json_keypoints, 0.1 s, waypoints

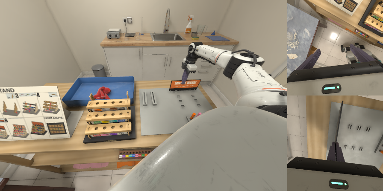R 437 -669 99, 0 0 -100, -84 55 0, 3. L 380 330 324, 0 0 -100, 0 -100 0, 128. Base. Head -37 45. Camera 135 -49 562, 56 -43 -71, -60 -80 0
{"right": {"points": [436.6, -670.1, 218.7, 446.9, -675.8, 98.7, 427.5, -663.1, 98.7]}, "left": {"points": [380.2, 330.1, 444.1, 380.2, 256.0, 324.1, 380.1, 404.0, 324.0]}, "base": [0.0, 0.0, 0.000], "head": [-0.647, 0.786]}

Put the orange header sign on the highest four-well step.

{"right": {"points": [438.2, -667.5, 237.7, 446.8, -673.4, 117.7, 430.0, -662.3, 117.7]}, "left": {"points": [380.0, 329.8, 443.9, 380.1, 255.7, 323.9, 379.9, 403.7, 323.8]}, "base": [-0.2, -0.1, 0.000], "head": [-0.639, 0.787]}
